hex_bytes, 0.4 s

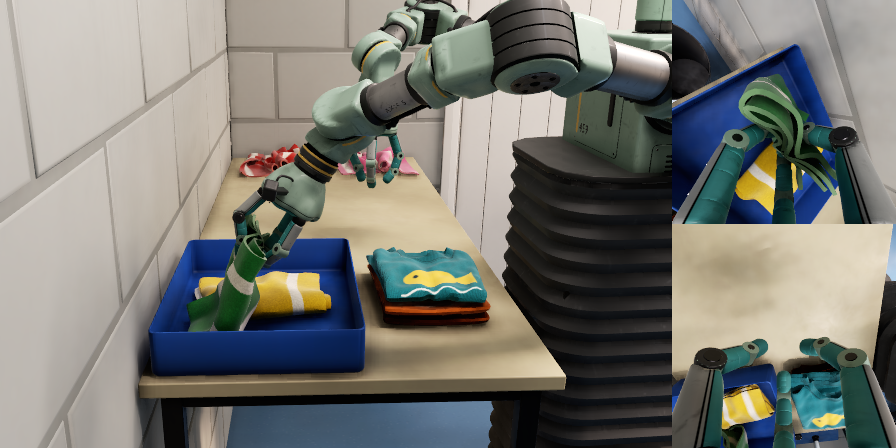R 79 347 1353, 0 100 0, 77 0 -63, 42, tips 0 -29 146, 25 14 147, -25 14 146. L -117 359 935, -55 83 -4, -83 -55 -7, 11, tips 0 18 146, 10 -5 147, -10 -6 148. Base. Camera 506, 0 31 95, 100 -1 0

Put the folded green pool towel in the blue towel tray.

8057FB8077F6804925B4380080080080080080080080080081766E8397938027F5FFF800800800800800800800800800800800800
